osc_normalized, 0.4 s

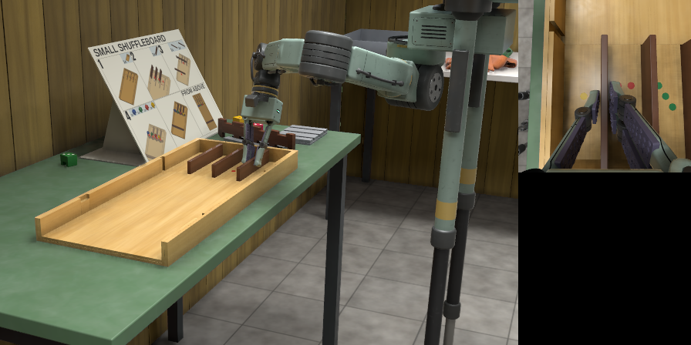R 563 158 42, -1 40 -91, 100 1 0, 14. Base. Camera -140 1724 543, 38 -87 -30, -91 -41 1

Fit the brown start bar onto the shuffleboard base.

[0.000, 0.001, 0.043, 0.002, 0.002, 0.013, 0.58, 0.000, 0.000, 0.000]
